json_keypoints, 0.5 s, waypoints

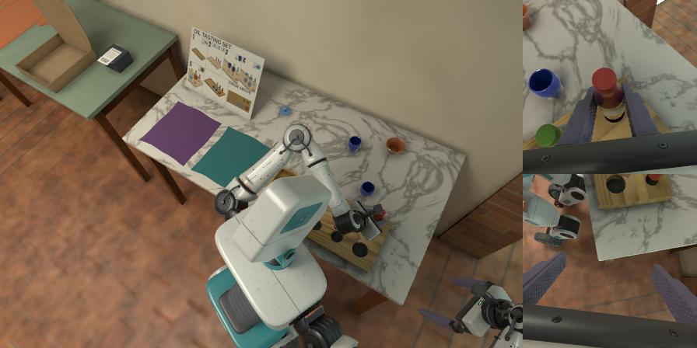R 399 -350 220, -4 42 -91, 100 9 0, 128. L 480 -54 104, 68 -6 -73, -9 -100 0, 37. Base. Camera -59 -219 1246, 22 43 -87, 83 -55 -6
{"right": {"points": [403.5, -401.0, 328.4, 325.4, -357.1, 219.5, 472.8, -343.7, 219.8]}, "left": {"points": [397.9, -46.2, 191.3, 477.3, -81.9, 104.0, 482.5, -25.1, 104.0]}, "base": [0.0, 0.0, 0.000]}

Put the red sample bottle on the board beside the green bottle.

{"right": {"points": [403.4, -400.7, 328.4, 325.3, -356.8, 219.5, 472.7, -343.4, 219.9]}, "left": {"points": [397.1, -46.4, 160.6, 477.7, -63.0, 72.7, 479.4, -43.1, 72.8]}}
